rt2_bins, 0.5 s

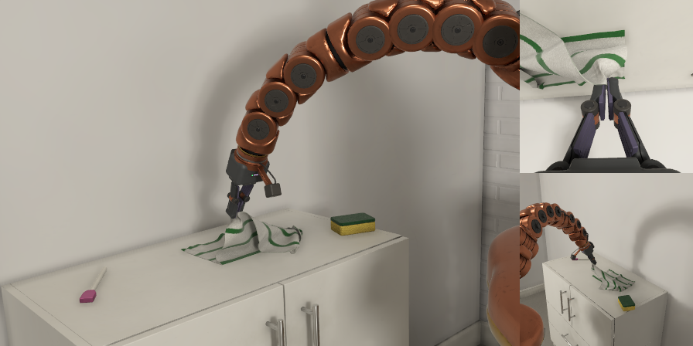R 289 690 118, 33 33 -88, -67 74 3, 2. Camera -960 518 449, 98 9 -20, 8 -100 -5

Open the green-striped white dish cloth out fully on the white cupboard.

0 80 84 92 122 131 38 254
